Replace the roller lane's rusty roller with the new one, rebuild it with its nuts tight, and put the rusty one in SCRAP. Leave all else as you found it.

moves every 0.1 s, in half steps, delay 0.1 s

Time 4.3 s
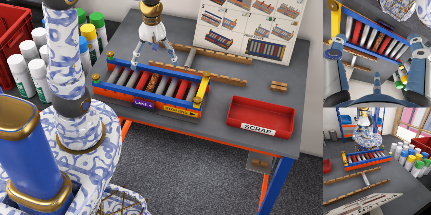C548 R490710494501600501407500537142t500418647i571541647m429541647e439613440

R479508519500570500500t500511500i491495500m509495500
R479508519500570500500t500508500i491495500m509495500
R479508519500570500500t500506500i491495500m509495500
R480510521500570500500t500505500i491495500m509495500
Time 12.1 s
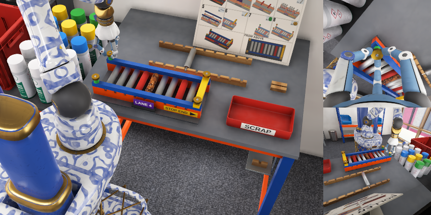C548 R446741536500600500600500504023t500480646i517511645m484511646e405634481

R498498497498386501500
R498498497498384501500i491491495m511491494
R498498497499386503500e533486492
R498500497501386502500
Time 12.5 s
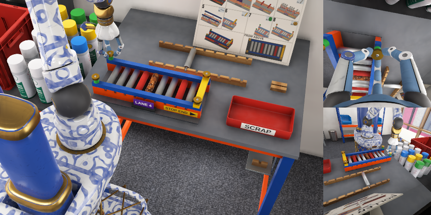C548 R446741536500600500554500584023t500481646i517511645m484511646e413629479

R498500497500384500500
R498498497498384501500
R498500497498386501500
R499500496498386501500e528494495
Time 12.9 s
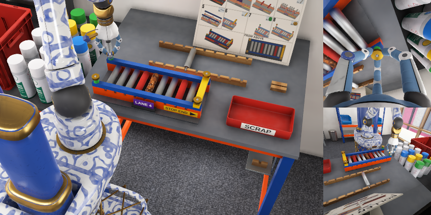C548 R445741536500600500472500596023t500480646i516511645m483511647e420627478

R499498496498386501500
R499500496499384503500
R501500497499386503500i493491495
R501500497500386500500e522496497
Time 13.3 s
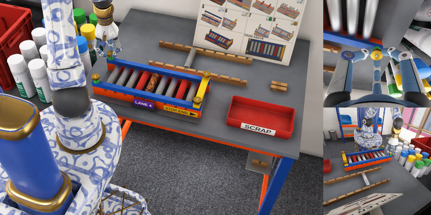C548 R445741536500600500410500543023t500480646i516511645m483510647e427625477

R501500497500386500500
R501500497500384500500
R501500497499386503500
R501498497499388503500i493491496m513493494
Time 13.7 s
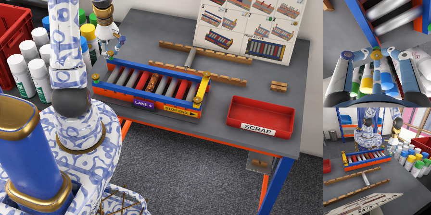C548 R445741536500600500408500460023t500479646i516510645m483510646e432625476

R502500499500384500500
R502500499500410500500
R502500499500456500500
R502500499
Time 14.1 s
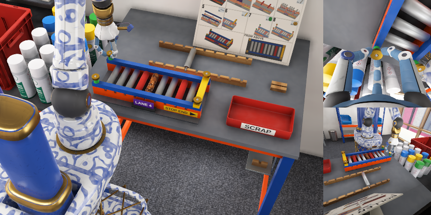C548 R445741536500600500463500407023t500479646i517509645m484510646e438624475

hold
hold
R500500500500508500500t500505498i496496498m506496497
R500500500500520500500t500499500i500500501m501500500
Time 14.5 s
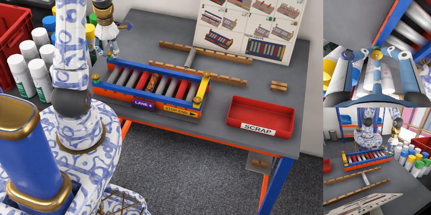C548 R445741536500600500468500405023t500479646i517509645m484510646e438624475

R500500500500536500500i501501500m499500500
R500498500500554500500t500499500i501501500m498500500
R500498500500580500500t500498500i502501500m498500500
R500496500500604500500t500498500i502501500m498501500
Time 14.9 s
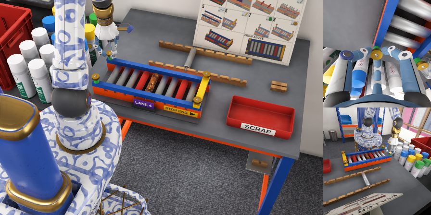C548 R445741536500600500450500413027t500477647i518510646m483512647e437624475

R500496500500616500500t500495500i505503500m494503500e469502504
R500498500499618498500t500497500i504503500
R498498501499618498500t500498500
R500498500500618500500
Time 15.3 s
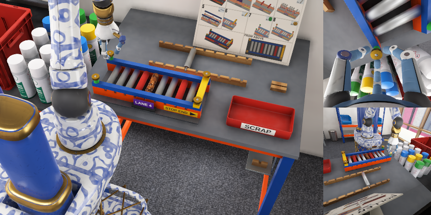C548 R445740536500600500402500482037t500472647i522512646m478513647e431624475

R502500499500618500500
R500500500499618498500
R498500501499618498500e467508508
R500500500500618500500
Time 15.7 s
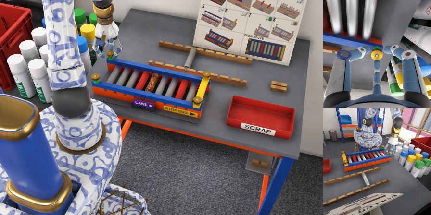C548 R445740536500600500423500564039t500472647i523513646m476514647e426625476

R500500500500616500500
R502500499500616500500e467510508
R500500500499618498500
R500500500499618498500
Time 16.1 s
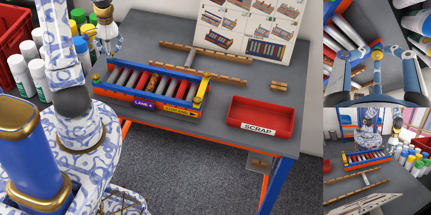C548 R445740536500600500500500600039t500472647i523513646m476514647e419627477

R500500500500618500500
R500500500500618500500e463516506
R499500498499618498500
R500500500499618498500
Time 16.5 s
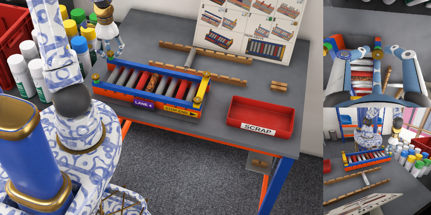C548 R445740536500600500568500573039t500472647i523513646m476514647e412630479

R502500499500618500500
R502500499500618500500e457524512
R500500500499618498500
R498500501499616498500
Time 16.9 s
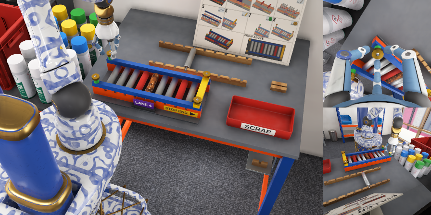C548 R445740535499600500598501482039t500472647i523513646m476514647e404634481

R502500499499616498500
R502500499499616498500e459534511
R500500500499618498500
R500502500500620500500
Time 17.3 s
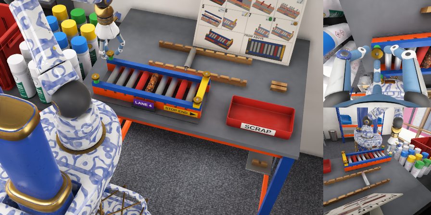C548 R445740536500600500551500414039t500472647i523513646m476514647e395641483

R500502500500618500500
R500502500499616498500e467542512
R500504500499616498500
R500504500499610498500e473544513
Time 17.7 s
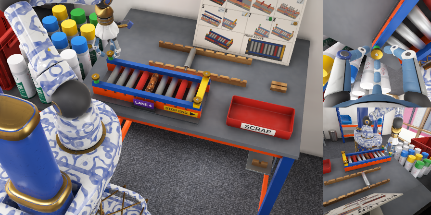C548 R445740536500600500466500406039t500472647i523513646m476514647e388649485

R502502499500570500500
R500502500500526500500
hold
hold
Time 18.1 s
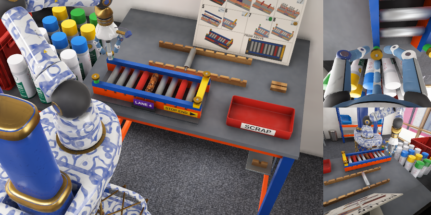C548 R445741536500600500423500436039t500472647i523513646m476514647e384654487

Rt500503500i498499501m503498500
Rt500506500i496498501m505497500
Ri496498500
Rt500506500i495497500m505497500
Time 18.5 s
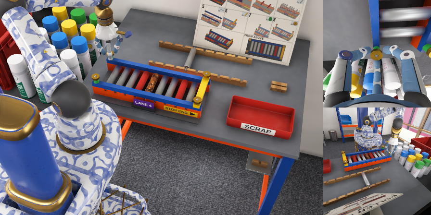C548 R445741536500600500423500436032t500476647i521512647m479512647e384654487

Rt500503499i495498498m504498498
Rt500506497i492496496m507496496
R499498498500492500500t500508496i490494495m509494495
R500498500500452500500
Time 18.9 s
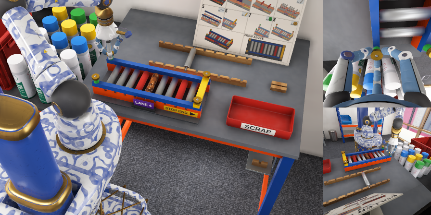C548 R445741536500600500424500435025t500479646i517510646m483510646e384654487

R500498500501408502500
R500498500501386502500t500509496i491494495m510495495e525464490
R499498498500382500500
R497498499500382500500
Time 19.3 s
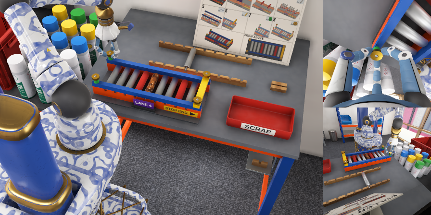C548 R446741536500600500479500402024t500479646i517510646m483509645e388649486

R497496499501382502500
R497496499501382502500e534464486
R497498499501382502500
R497498499500384500500
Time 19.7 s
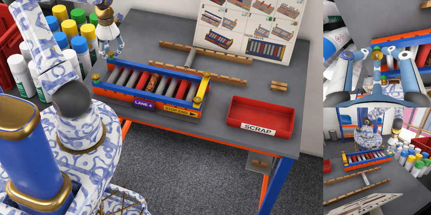C548 R446741536500600500552500415024t500479646i518510646m484510645e395641483

R499496498501382502500
R498496497501384502500e538472489
R498498497501384502500i489494495m508493496
R498498497500382500500
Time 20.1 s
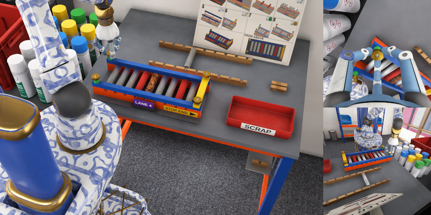C548 R445741536500600500599500484024t500480646i518510646m484510645e403635481

R499496498500380500500
R499498498498382501500
R498498497499384503500e534484494
R498498497499382503500
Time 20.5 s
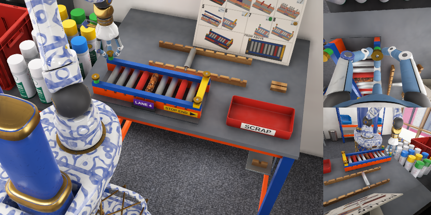C548 R445741536500600500569500573024t500480646i517511646m483510646e412630479

R499498498501382502500
R499498498500382500500t500507497i491492495m511493495
R501498497500382500500
R499498498498384501500e529492493
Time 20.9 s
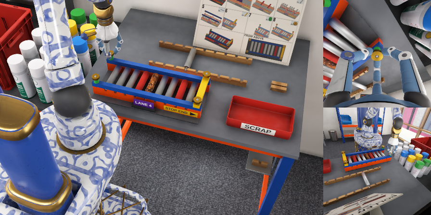C548 R445741536500600500499500600024t500480646i516510646m482510646e419627478

R499498498499382503500
R499498498499384503500
R501498497501384502500
R500498500500382500500e523494494
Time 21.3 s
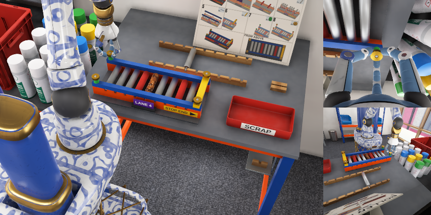C548 R445741536500600500424500565024t500480646i516509645m482509646e426626477

R500498500500384500500i492495496m512495495
R500498500500384500500
R500498500501384502500
R499498498501384502500e521498495
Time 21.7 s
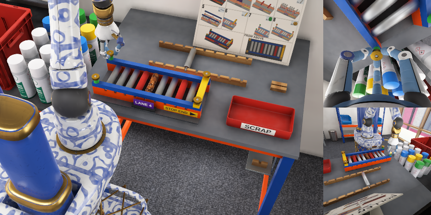C548 R445741536500600500404500473024t500479646i517509645m483509646e432625476

R500498500500382500500
R497498499500384500500
R497498499501390502500
R499498498501432502500e528500495
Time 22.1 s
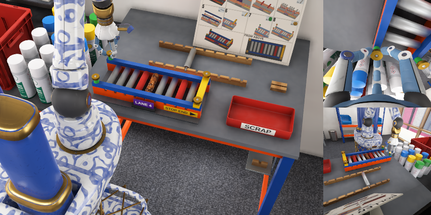C548 R445741536500600500457500410024t500479646i517508646m483509646e437624475

R499498498500474500500
R497498499500496500500
R497498499
hold
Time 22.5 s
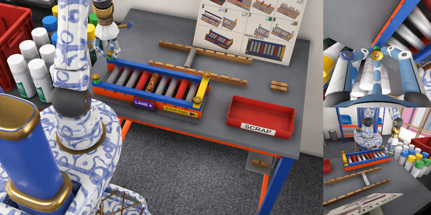C548 R445741536500600500477500403024t500479646i518508646m484510646e440624475

R497498499500502500500t500507498i492497497m507496497
R500498500500510500500t500502499i497499499m502498499
R500498500500518500500t500499500i501500500m499500500
R500498500500534500500t500499500i501501500m499501500e507500500
R500498500500554500500t500498500i501501500m499501500
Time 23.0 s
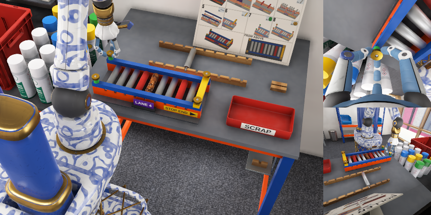C548 R445741536500600500471500404026t500478646i519508646m483510646e440624475

R502498499500582500500t500498500i501502500m498501500
R500496500500606500500t500496500i503503500m495502500
R500496500500618500500t500496500i504504500m494502500
R500498500499620498500m496502500
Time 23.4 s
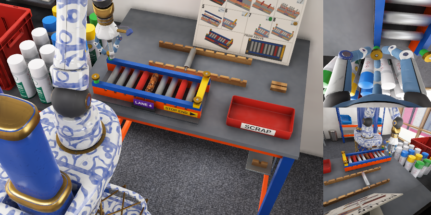C548 R445740536500600500424500435031t500475646i521510646m480512646e439624475

R500498500499620498500
R500500500500620500500i501501500e470504506
R500500500500618500500
R500500500499618498500
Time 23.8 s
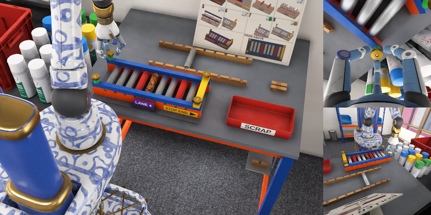C548 R445740536500600500402500518039t500473646i524513646m476514646e433624475

R500498500499620498500
R500500500500620500500
R500500500500618500500
R500500500500618500500e468508507
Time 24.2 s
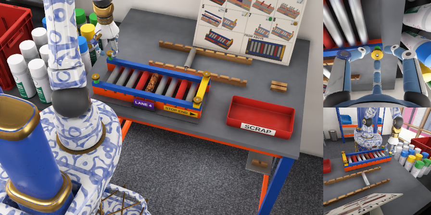C548 R445740536500600500451500587039t500472646i524513646m476514646e428625476

R500500500500618500500
R500500500499620498500
R502500499499618498500
R500500500500620500500
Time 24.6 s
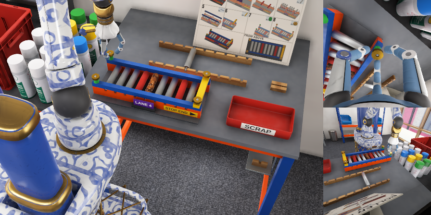C548 R445740536500600500525500597039t500472646i524513646m476514646e421626477

R499500498500620500500e461512507
R499500498499620498500
R500500500499618498500
R500500500500620500500
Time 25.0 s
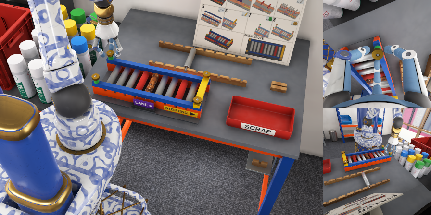C548 R445740536500600500595500531039t500472646i524513646m476514646e413629479

R500500500499620498500
R500500500499620498500e455524509
R500500500499618498500
R500500500499618498500
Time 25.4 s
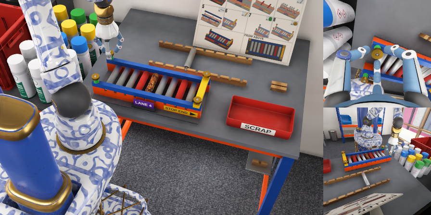C548 R445740536500600500590500456039t500472646i524513646m476514646e405633480

R502500499499620498500
R500500500499618498500e457532512
R499502498499618498500e450544515
R500502500499618498500
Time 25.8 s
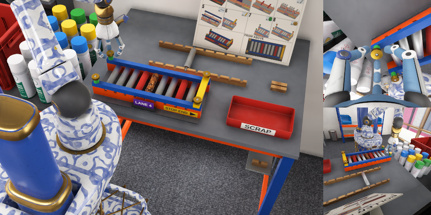C548 R445740536500600500511500401039t500472646i524513646m476514646e397639483

R500504500500618500500e461546514
R502504499500612500500e458554516
R500502500499570498500
hold
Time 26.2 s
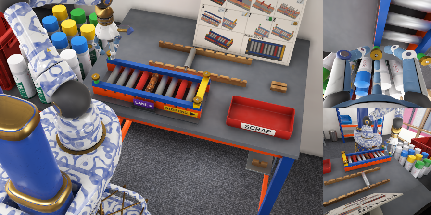C548 R445741535500600500432500427039t500472646i524513646m476514646e387650486

hold
hold
Rt500503500i498500500m502499500
Rt500505500i496498500m504498500
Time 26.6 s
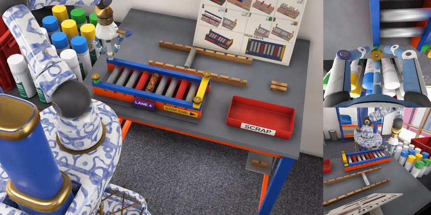C548 R445741536500600500424500434039t500472646i524513646m476514646e386652486

hold
Rt500505500i497498500m504498500
Rt500501500i496498500m504498500
Rt500499500m504498500
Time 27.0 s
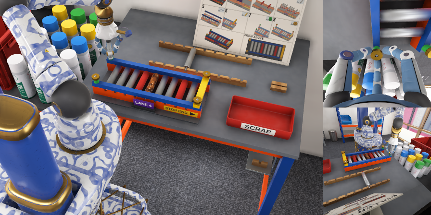C548 R445741536500600500425500434030t500477647i520512646m480512646e386652486

Rt500502499i499500500m501499500
Rt500507498i496498498m504497498
R500500500500492500500i495497498m505497497e498502501
R499500498501452502500t500505498i497498498e506490498
R499500498501410502500t500505498i496497498m505497497
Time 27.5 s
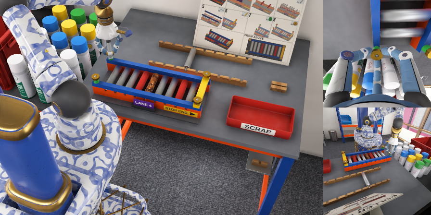C548 R445741536500600500426500433025t500478647i517510646m482510646e386652486

R501500497501388502500t500507497i495497497m506497497
R500500500500382500500t500508497i494496497m508497497
R500498500500380500500t500509497i493496497m509497497
R499498498501380502500t500509496i492494496m510496495e533466488
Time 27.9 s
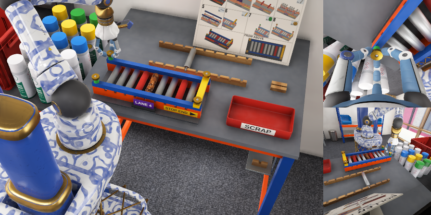C548 R445741536500600500480500402025t500478646i517510645m482509645e391645485

R501498497501382502500t500509496m511496495
R500498500501384502500i491493495
R500498500501384502500m510497496
R500498500501382502500
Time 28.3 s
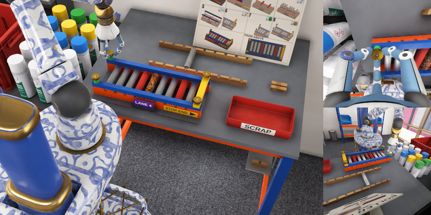C548 R445741536500600500570500429024t500480646i517511645m484509645e399638482

R500498500501382502500
R500498500501382502500e534478489
R500498500501382502500
R500498500500384500500
